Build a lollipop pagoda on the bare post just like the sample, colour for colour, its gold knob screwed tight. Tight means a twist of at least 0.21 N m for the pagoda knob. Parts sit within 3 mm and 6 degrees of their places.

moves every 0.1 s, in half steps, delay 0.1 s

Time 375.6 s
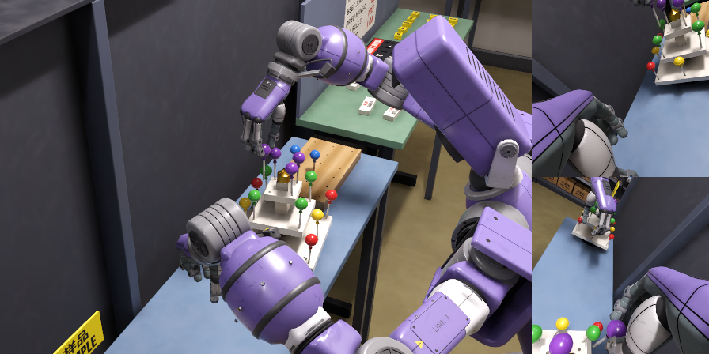C533 R503674539500600500427500431019t515530624i524563626m506563625r490543555e576661589 L478691457500600500539500408042t515482624i524425626m506425626r490459566e536671390

R508526497
R506524497t499509498i498495498
R506514497
R504506497
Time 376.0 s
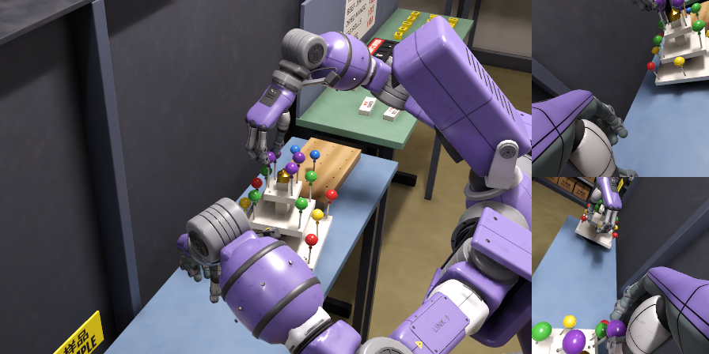C533 R505678538500600500427500431019t515530624i524563625m506563625r490543555e577663591 L478691458500600500539500408042t515482624i524425626m506425626r490459566e536671390

R502508500
R500508500
R500508500
R500506500
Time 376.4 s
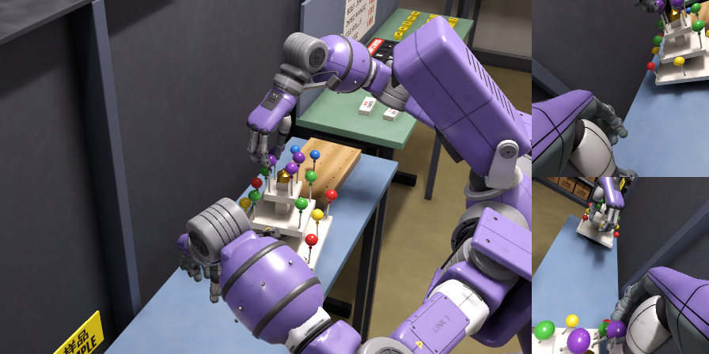C533 R505679538500600500427500431019t514529624i523563625m506563625r490543555e577664591 L478691457500600500539500408042t515482624i524425626m506425626r490459566e536671390

hold
hold
R496482501
R492462503
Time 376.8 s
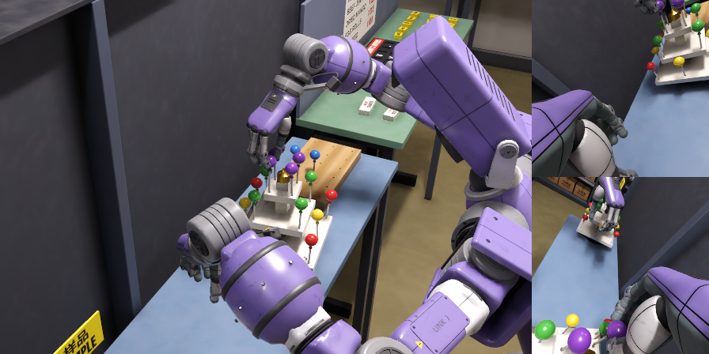C533 R505679538500600500427500431019t514529625i523563625m506563625r490543555e577664591 L478691458500600500539500408042t515482624i524425626m506425626r490459566e536671390

R487462506t502510497i500496499
R481478507
R477494510
R479500510
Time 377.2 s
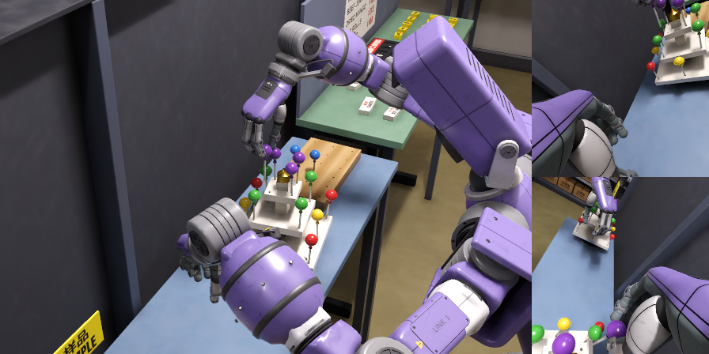C533 R501673540500600500427500431019t515530624i524563625m506563625r490543555e575661588 L478691457500600500539500408042t515482624i524425626m506425626r490459566e536671390

R489502506
R496502503
hold
hold
R506494497
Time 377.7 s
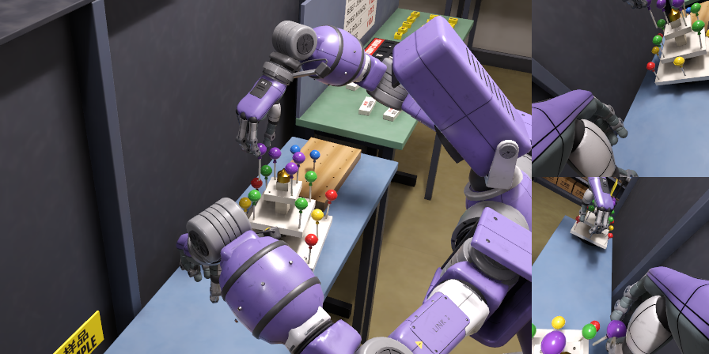C533 R500674541500600500427500431019t515530624i524563625m506563625r490543555e574661587 L478691457500600500539500408042t515482624i524425626m506425626r490459566e536671390

R511488496
R515492493
R517502493
R519512493
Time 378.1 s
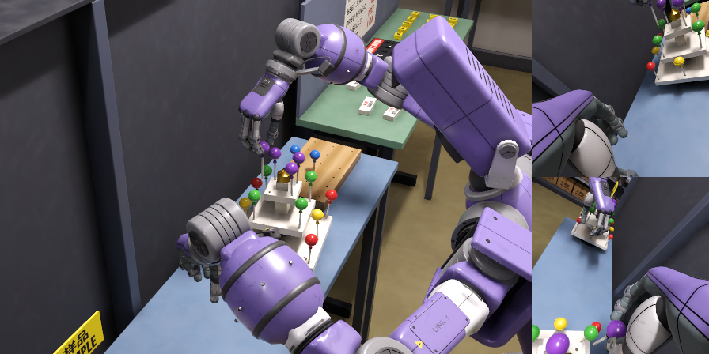C533 R502673540500600500427500431019t515530624i524563625m506563625r490543555e575661588 L478691457500600500539500408042t515482624i524425626m506425626r490459566e536671390

R517518495
R511524496e513508514
R506524497
R502514498
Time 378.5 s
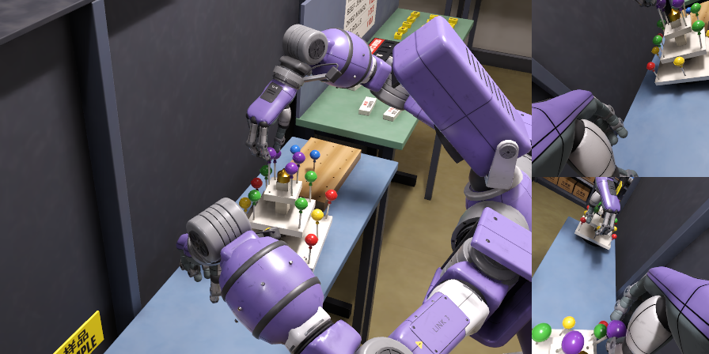C533 R505677539500600500427500431019t515530624i524563625m506563625r490543555e577663591 L478691457500600500539500408042t515482624i524425626m506425626r490459566e536671390

hold
R500500502
hold
hold
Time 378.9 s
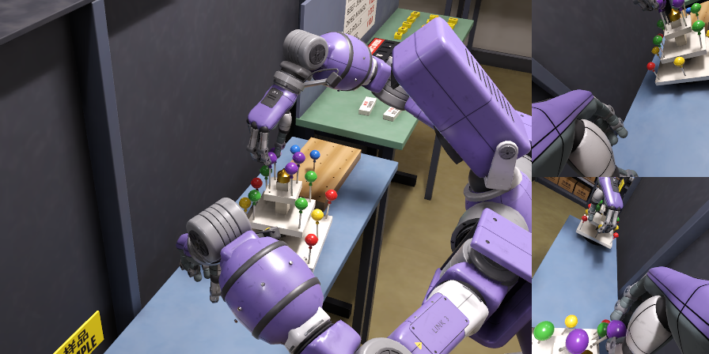C533 R505678539500600500427500431019t515530624i524563625m506563625r490543555e577663591 L478690457500600500539500408042t515482624i524425626m506425626r490459566e536671390

hold
R500504500
R500506500
R500508500t500510498
R500508500
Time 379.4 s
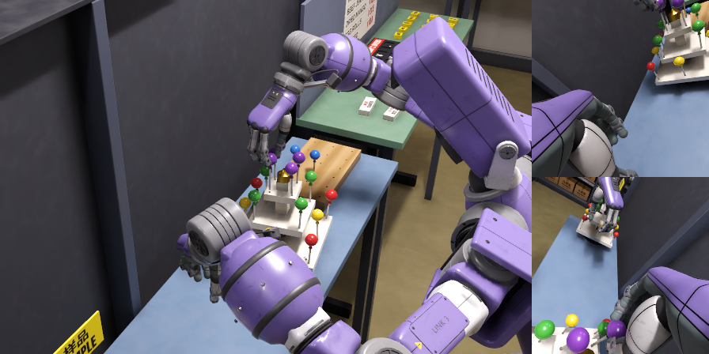C533 R505679539500600500427500431019t515530624i524563625m506563625r490543555e577663591 L478691457500600500539500408042t515482624i524425626m506425626r490459566e536671390

R500508500
R500508500
hold
hold
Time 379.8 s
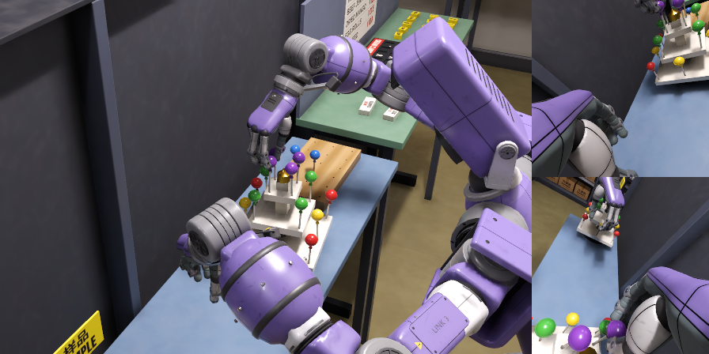C533 R505680539500600500427500431019t515530625i524563625m506563625r490543555e578664592 L478691457500600500539500408042t515482624i524425626m506425626r490459566e536671390

hold
R499506494504500501500
R496510490507500503500
R497508492
hold
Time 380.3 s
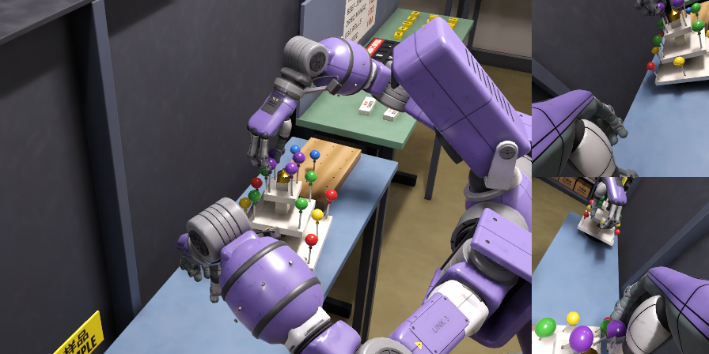C533 R505681538499600503427501431019t515530625i524563625m506563625r490543555e577664591 L478691457500600500539500408042t515482624i524425626m506425626r490459566e536671390

hold
R500504500
R500508500t500508498i499497499m500496498r500500501
Rt500507499m500497499
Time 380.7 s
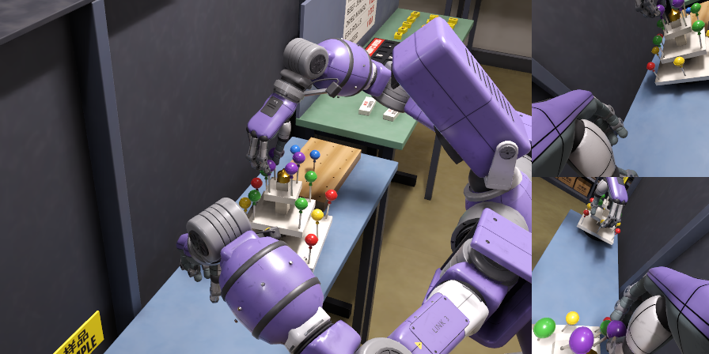C533 R505682538499600503427501431019t514530625i524563625m506563625r490543556e577665591 L478691457500600500539500408042t515482624i524425626m506425626r490459566e536671390

Rt500506499r500500502
Ri499497500r500499502
Rm500497499r500499502
Rt501506498r500499502
hold
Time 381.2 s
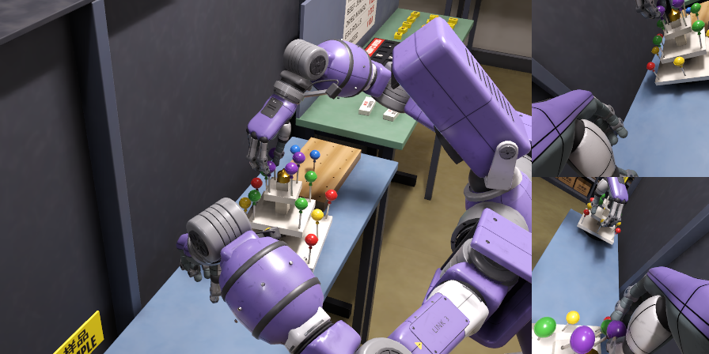C533 R505682538499600503427501431019t514529625i523563626m506564625r490542558e577665591 L478691457500600500539500408042t515482624i524425626m506425626r490459566e536671390

Rt501505499m500498499
Ri500498499r500500501
Rt500504499
Rt500502500i500499500m500499500
Rt500499500i500501500m500501500r500500499
Rt500499500
Rt500498500i500502500m500502500
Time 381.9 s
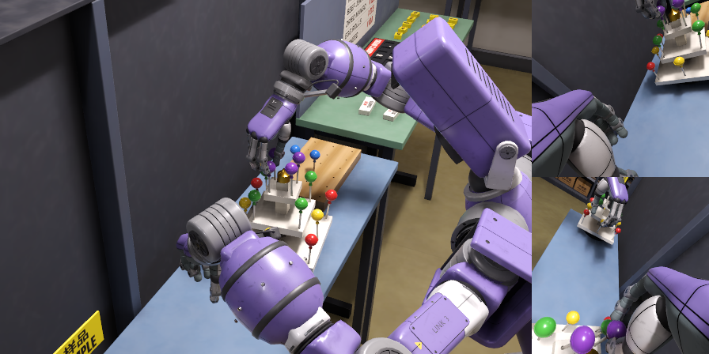C533 R505682538499600503427501431022t514528625i524565626m506565625r490542559e577665591 L478691457500600500539500408042t515482624i524425626m506425626r490459566e536671390

Rt500498499i500503500m500503500
Rt500495500i500506500m500505500r500500501
Rt500497500r500499504
Rt501498500i500503500r500499505
Rr500499505
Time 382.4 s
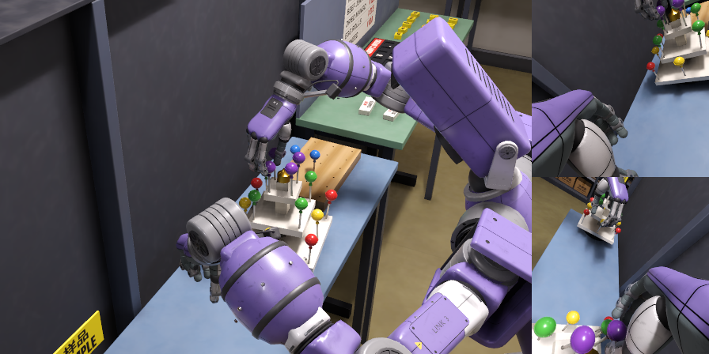C533 R505683538499600503427501431031t514524625i524570626m506569625r490541561e577665592 L478691457500600500539500408042t515482624i524425626m506425626r490459566e536671390

Ri500499500
Rr500500502
hold
hold
R500494500
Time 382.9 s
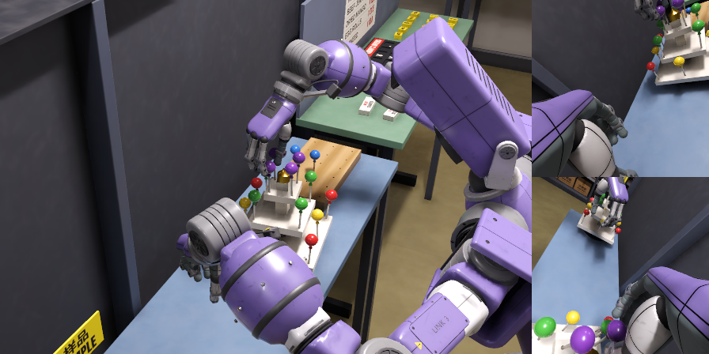C533 R505683538498600503427501431031t515524624i524570626m506570625r490540566e577665592 L478691457500600500539500408042t515482624i524425626m506425626r490459566e536671390

R500486500t500499500i500501500m500501500
R500478500
R500472498
R500472486504504499500
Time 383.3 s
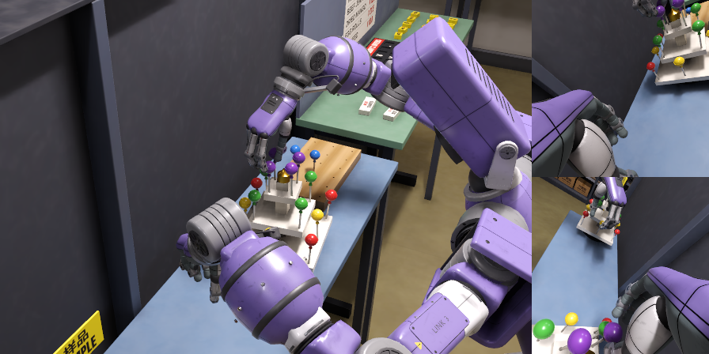C533 R505679538499600503427501431033t515523624i524570626m506571625r490540566e577663590 L478691457500600500539500408042t515482624i524425626m506425626r490459566e536671390

R501480469508506499500
R498504443516510497500
R497524425522516496500
R497540421528518495500
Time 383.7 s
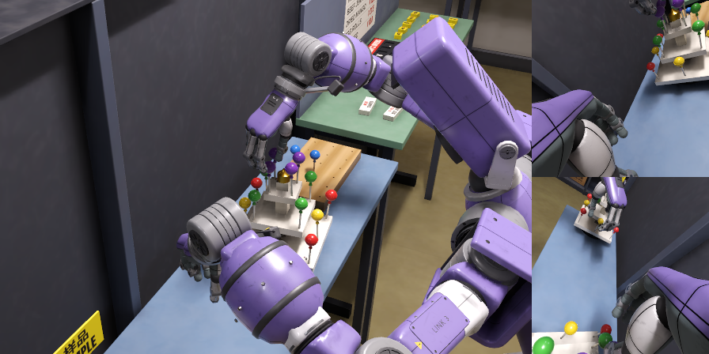C533 R505678528501599513422509437033t515523624i524570626m506571625r490540566e572658584 L478691458500600500539500408042t515482624i524425626m506425626r490459566e536671390

R498550429530520497500e465470439
R497562448528520497500e471480446
R498572464528520495500
R498582478528520495500
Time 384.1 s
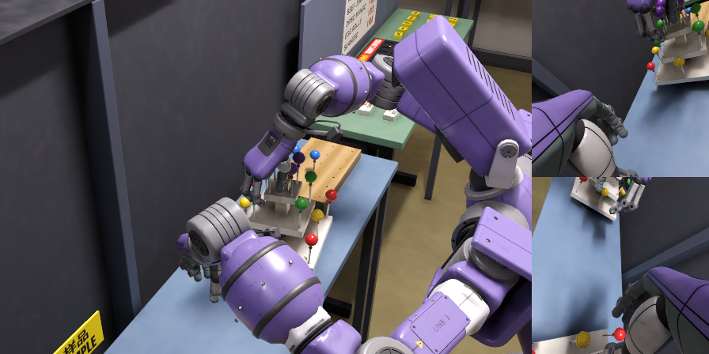C533 R505691517508594533415523453033t515523624i524570626m506571625r490540566e565654572 L478691457500600500539500408042t515482624i524425626m506425626r490459566e536671390

R497586484526518498500
R498584490524516496500
R499574494518512497500
R500544498510508498500e491506481
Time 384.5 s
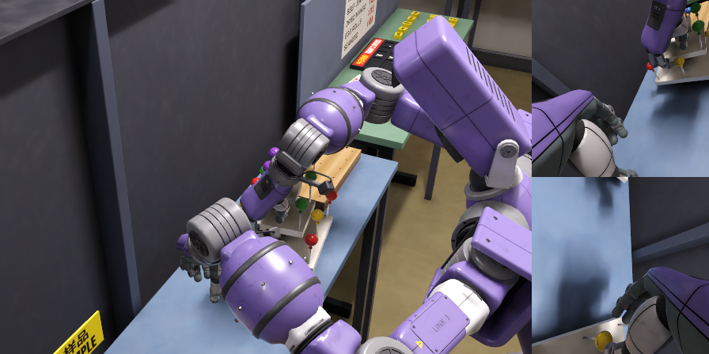C533 R504707515515587546411532468033t515523624i524570626m506571625r490540566e560658563 L478691457500600500539500408042t515482624i524425626m506425626r490459566e536671390

Re499496494
hold
hold
R503514508
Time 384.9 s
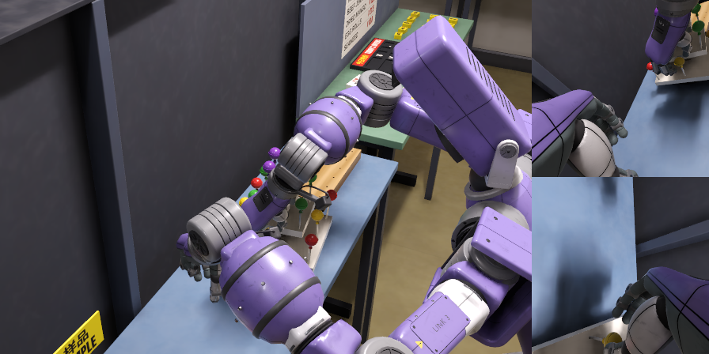C533 R504709515516587547411533469033t515523624i524570626m506571625r490540566e560658563 L478690457500600500539500408042t515482624i524425626m506425626r490459566e536671390

R504526513
R505530515
R502526514
R498516511
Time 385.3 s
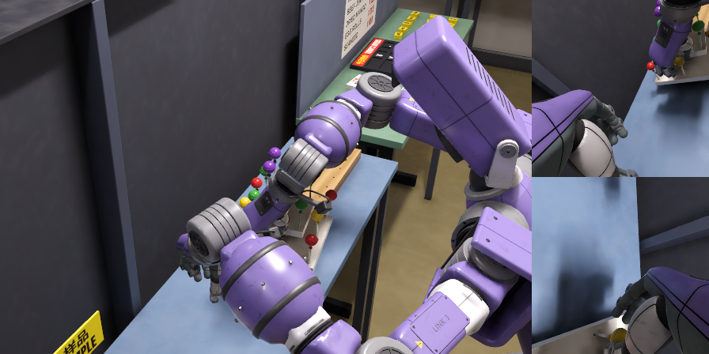C533 R505715518516587547411533469033t515523624i524570626m506571625r490540566e560661566 L478691457500600500539500408042t515482624i524425626m506425626r490459566e536671390

R493504505
R492500503
R498498500
R507488507
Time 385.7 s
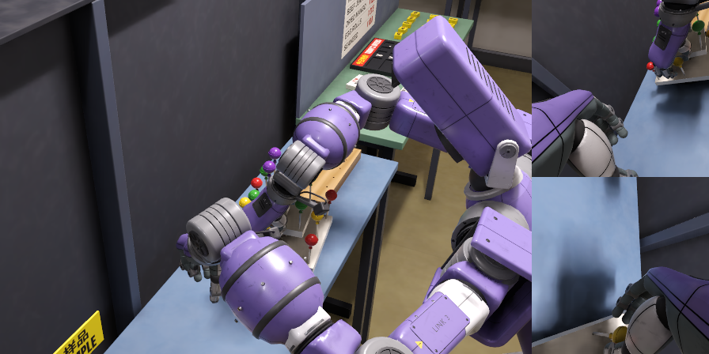C533 R504715519516587547411533469033t515523624i524570626m506571625r490540566e560661566 L478691457500600500539500408042t515482624i524425626m506425626r490459566e536671390

R515478514
R515478514
R510484510
hold
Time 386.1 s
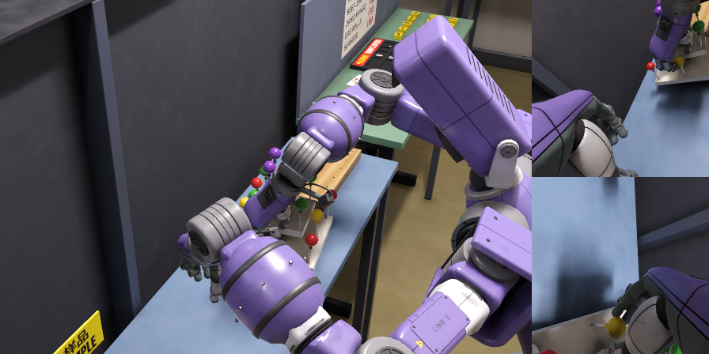C533 R507711521515587547411533469033t515523624i524570626m506571625r490540566e562659569 L478691457500600500539500408042t515482624i524425626m506425626r490459566e536671390

hold
hold
R502500502
R507500505
R507500505
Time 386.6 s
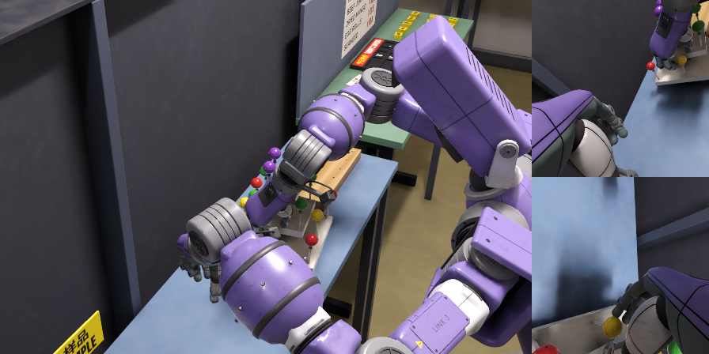C533 R507711522516587547411533469033t515523624i524570626m506571625r490540566e562659570 L478691457500600500539500408042t515482624i524425626m506425626r490459566e536671390

R505500503
hold
hold
hold
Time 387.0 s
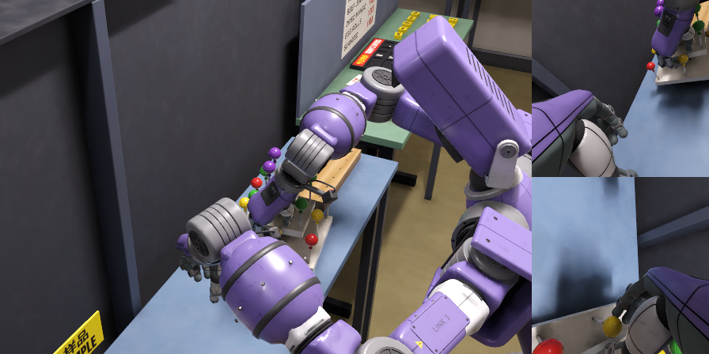C533 R508711522516587547411533469033t515523624i524570626m506571625r490540566e563659570 L478691457500600500539500408042t515482624i524425626m506425626r490459566e536671390

R500500502
hold
R500500502
hold
R499500496503506504500
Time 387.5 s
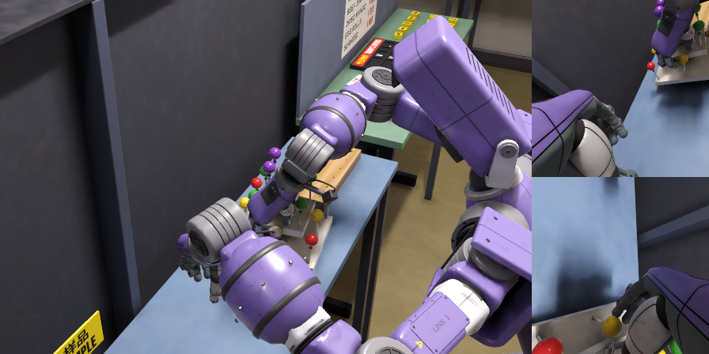C533 R508711523516587547411533469033t515523624i524570626m506571625r490540566e563659570 L478691457500600500539500408042t515482624i524425626m506425626r490459566e536671390

R499500492503512508500
R498502488504520513500
R496504490505528515500
R497504492505532517500
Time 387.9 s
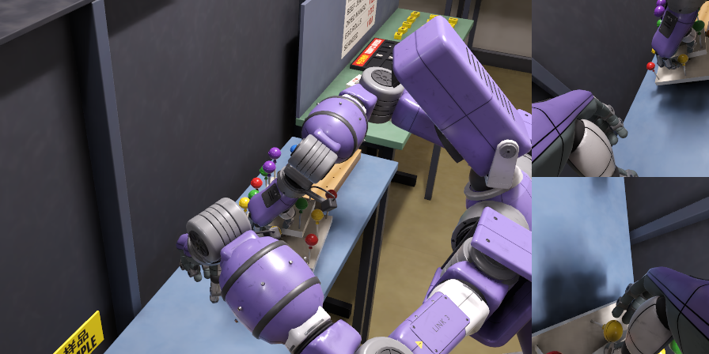C533 R508712521515587548405526483033t515523624i524570626m506571625r490540566e561658567 L478691457500600500539500408042t515482624i524425626m506425626r490459566e536671390

R497506492505534519500e491488471
R497506496507530517500e491492473
R495504497506524513500
R492504501503512508500
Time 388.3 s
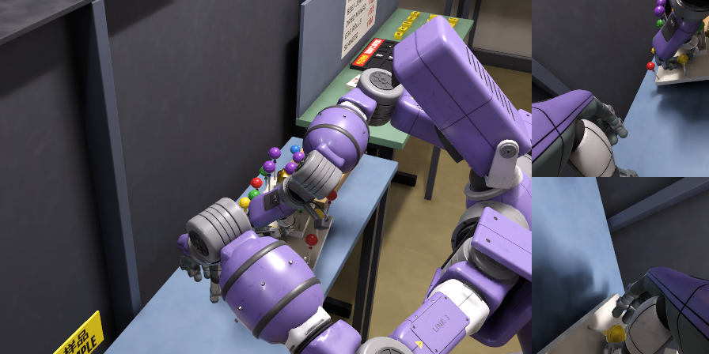C533 R507713520515586548401515505033t515523624i524570626m506571625r490540566e560657562 L478691457500600500539500408042t515482624i524425626m506425626r490459566e536671390

R490502504
R493502505
R496500503
R498500500
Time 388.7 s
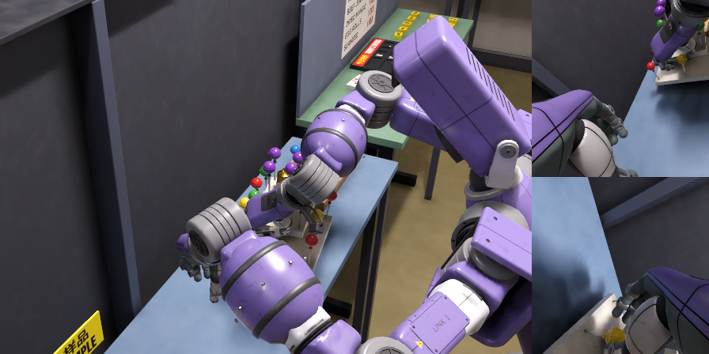C533 R505713521515586548401513506033t515523624i524570626m506571625r490540566e559657561 L478691457500600500539500408042t515482624i524425626m506425626r490459566e536671390

hold
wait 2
R498500500
R496500501
R494500501
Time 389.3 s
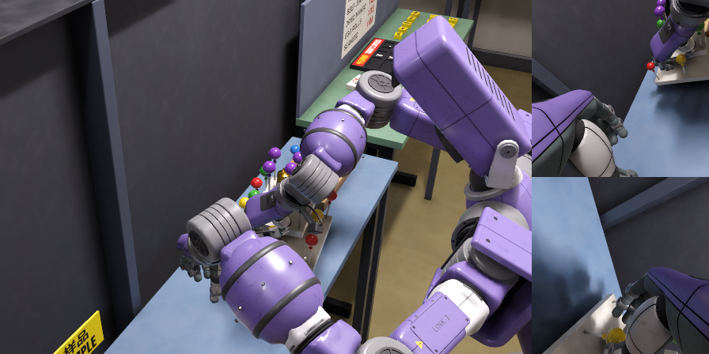C533 R505713521515586548401513506033t515523624i524570626m506571625r490540566e559657561 L478691457500600500539500408042t515482624i524425626m506425626r490459566e536671390

hold
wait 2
R502500498500502500500
R505496495
R503488491
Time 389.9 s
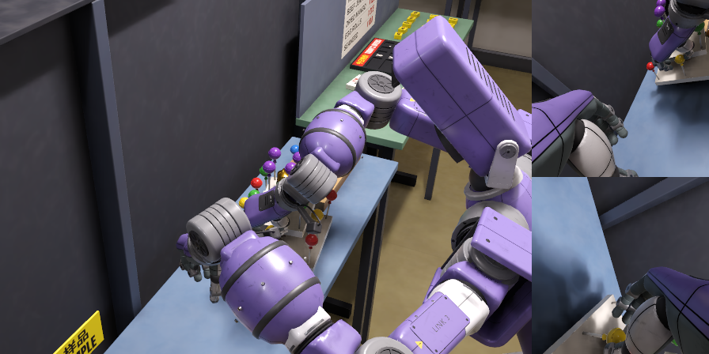C533 R505713520515586548401513507033t515523624i524570626m506571625r490540566e559657561 L478691457500600500539500408042t515482624i524425626m506425626r490459566e536671390

R498476488498500500500
R489466496496508499500
R481462505492516499500
R466470516488522500500
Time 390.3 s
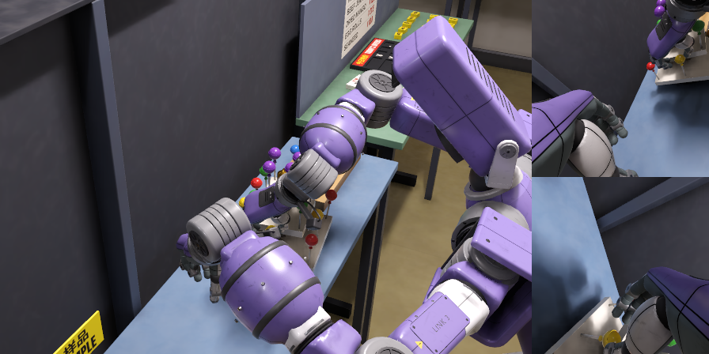C533 R504708519517587546402514511033t515523624i524570626m506571625r490540566e559656559 L478691457500600500539500408042t515482624i524425626m506425626r490459566e536671390

R455482522486526500500e496500487
R449492525486530500500e493506481
R451496523486530500500e490508475
R451500523486530500500
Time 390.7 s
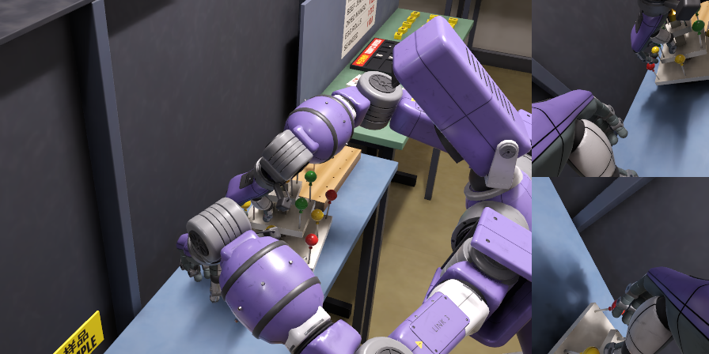C533 R495704523525591532405516528033t515523624i524570626m506571625r490540566e558657555 L478691457500600500539500408042t515482624i524425626m506425626r490459566e536671390

R451504523486528500500
R457514522488526502500
R465520518490522502500
R481516509
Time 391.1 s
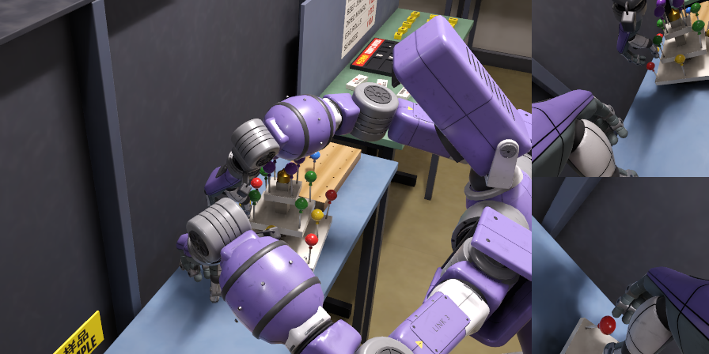C533 R486706527530594518413520545033t515523624i524570626m506571625r490540566e555661549 L478691457500600500539500408042t515482624i524425626m506425626r490459566e536671390

hold
R500500500500500502500
hold
R500502502
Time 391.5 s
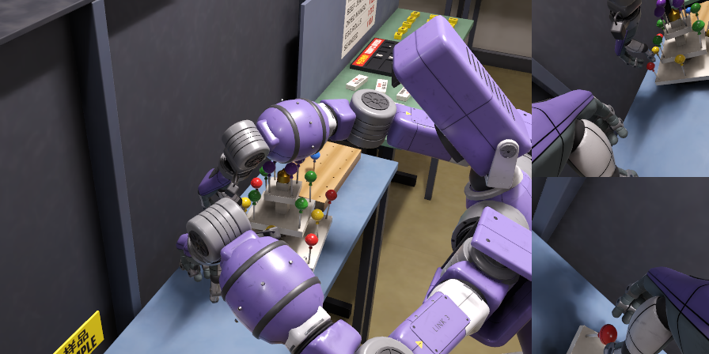C533 R484707528531594515414520547033t515523624i524571626m506571625r490540566e555661548 L478691457500600500539500408042t515482624i524425626m506425626r490459566e536671390

R502510502
R506518501
R508522501
R509520503
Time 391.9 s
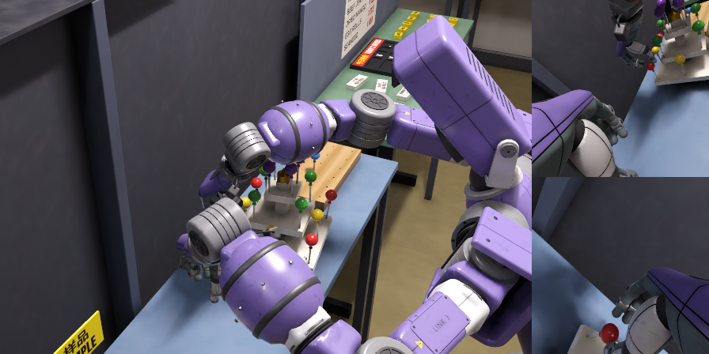C533 R485710528530594515414520547033t515523624i524571626m506571625r490540566e555663550 L478691457500600500539500408042t515482624i524425626m506425626r490459566e536671390

R508512501
R506504499
R506500497
hold
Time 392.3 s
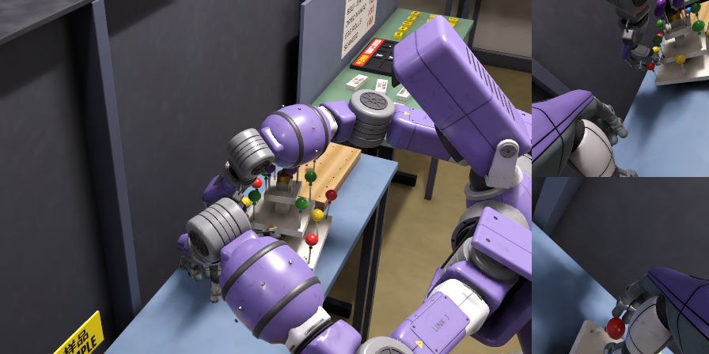C533 R486712528530594515414520547033t515523624i524571626m506571625r490540566e555663552 L478691457500600500539500408042t515482624i524425626m506425626r490459566e536671390

hold
hold
R502498500
R504498499
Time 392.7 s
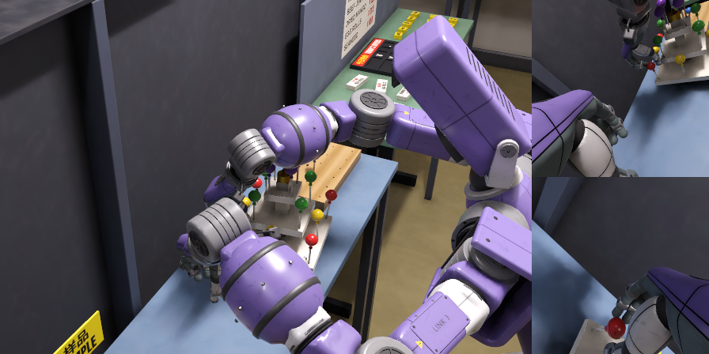C533 R487712528530594515414520547033t515523624i524571626m506571625r490540566e555663552 L478691457500600500539500408042t515482624i524425626m506425626r490459566e536671390

R506500499
hold
R502500500
hold
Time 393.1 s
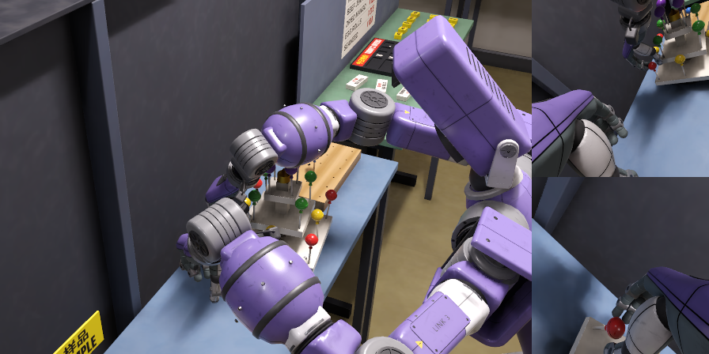C533 R488712527530594515414520547033t515523624i524571626m506571625r490540566e555663553 L478691457500600500539500408042t515482624i524425626m506425626r490459566e536671390

hold
R496498501
R492496501
R490486500
R491472497t500497500i500503500m500502500
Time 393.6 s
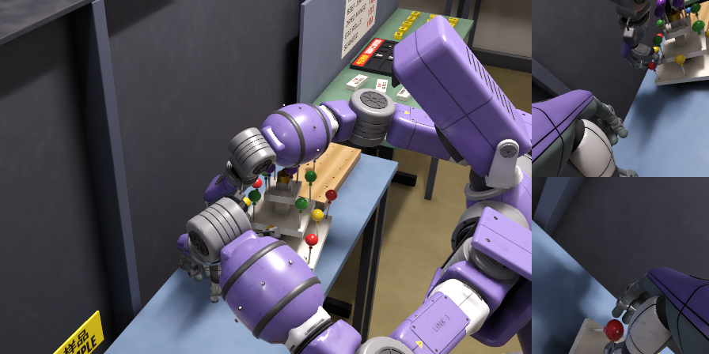C533 R486711528531594515414520547033t515523624i524571626m506571625r490540566e555663552 L478691457500600500539500408042t515482624i524425626m506425626r490459566e536671390

R497446496501504504500t500494500i500506500m500506500
R508424497500508510500m500505500e513454502
R524406496499512516500e521440519
R543400493498514523500
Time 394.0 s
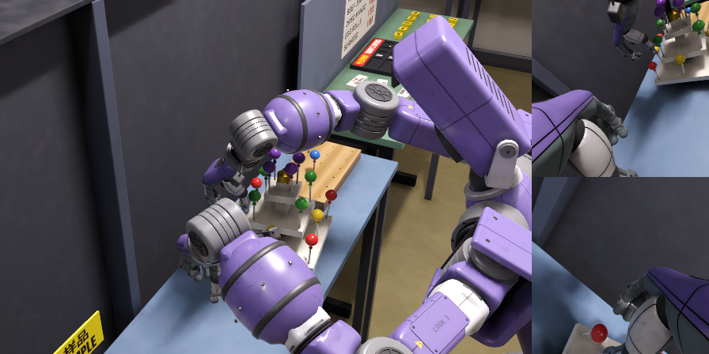C533 R488696527525596514415515551044t515518624i524576626m506576625r490540566e557654552 L478691457500600500539500408042t515482624i524425626m506425626r490459566e536671390

R570420484498518525500
R596448478498520527500
R613474475497520529500e542456558
R618492478497520529500e547450547
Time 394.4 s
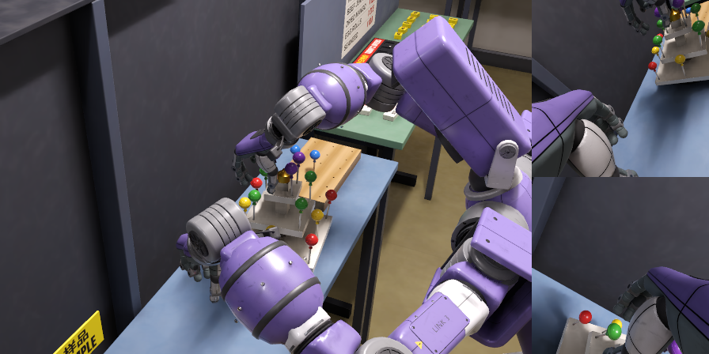C533 R505684522506599510421498562044t515517624i524576626m506576625r490540566e565645564 L478691457500600500539500408042t515482624i524425626m506425626r490459566e536671390

R620500492496522527500e543458539
R615502509496522527500e547460537
R600514540496522527500e555464547
R580536565498522527500e550486556
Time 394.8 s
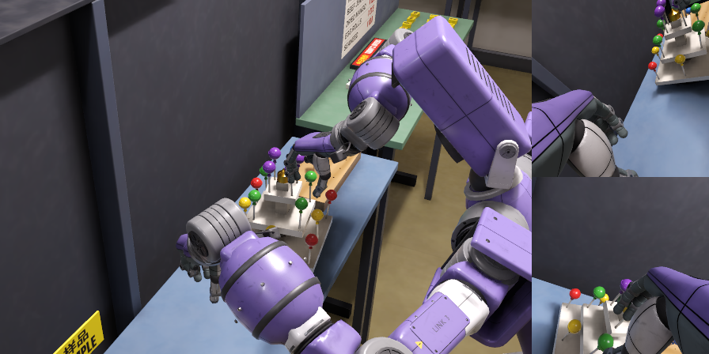C533 R527684524486599509434484573044t515517624i524576626m506576625r490540566e576636573 L478691457500600500539500408042t515482624i524425626m506425626r490459566e536671390

R555568564498520525500
R534596547498518523500
R517604526499514516500
R508588511498512513500e466542492
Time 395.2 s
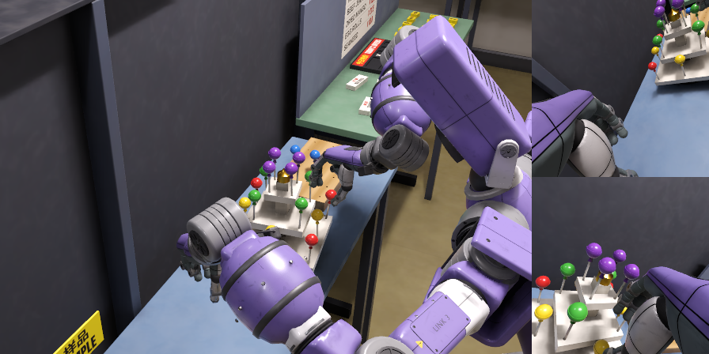C533 R535701534470595510447475581044t515517624i524576626m506576625r490540566e576643580 L478691458500600500539500408042t515482624i524425626m506425626r490459566e536671390

R505554503
R502522500500502502500
hold
hold
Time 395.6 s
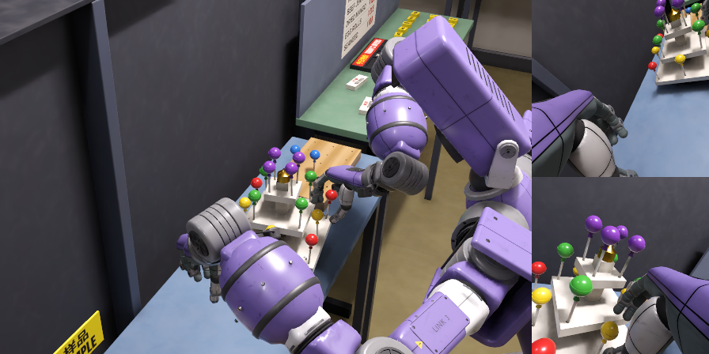C533 R535708535467594510450473582044t515517624i524576626m506576625r490540566e573646578 L478691457500600500539500408042t515482624i524425626m506425626r490459566e536671390

R496510501
R492520503
R492524503
R494520501
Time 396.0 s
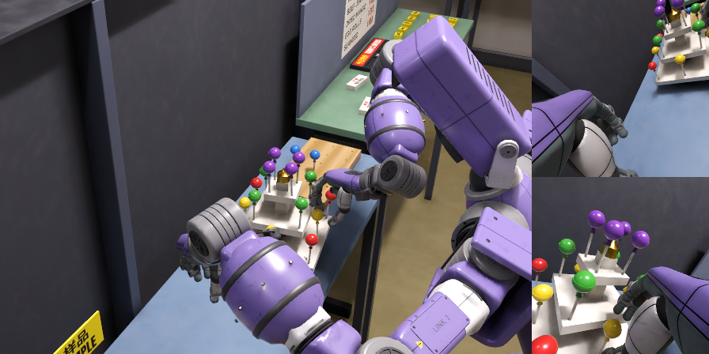C533 R534711535468594510450474582044t515517624i524576626m506576625r490540566e572648578 L478691457500600500539500408042t515482624i524425626m506425626r490459566e536671390

R499512494
R503504491
R505500491
hold
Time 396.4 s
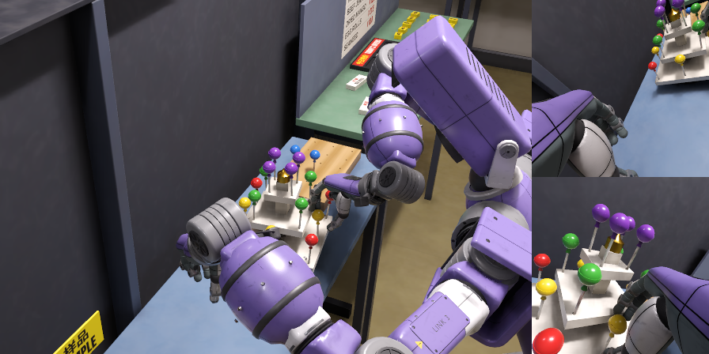C533 R534713534468594511450474582044t515517624i524576626m506576625r490540566e571649577 L478691457500600500539500408042t515482624i524425626m506425626r490459566e536671390

hold
hold
R501500496
R503500491
R503502491
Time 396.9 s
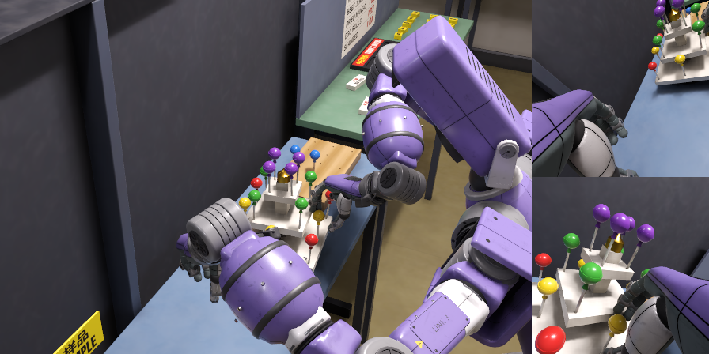C533 R535713533468594510450474582044t515517624i524576626m506576625r490540566e570649576 L478691458500600500539500408042t515482624i524425626m506425626r490459566e536671390

R501502496
R502500498
hold
hold
